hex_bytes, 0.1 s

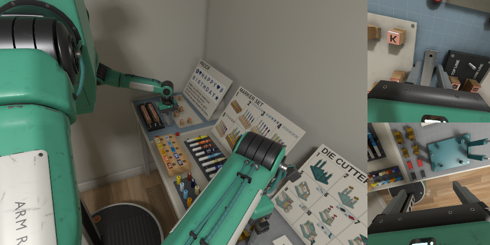R 137 473 264, 0 100 0, 34 0 -94, 110. L -87 724 1017, -1 100 -1, -92 -1 -39, 37. Base. Camera 740, 1 59 81, 100 -1 0

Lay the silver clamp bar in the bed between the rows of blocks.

800800800800800800000800809820800800800A9F800800800
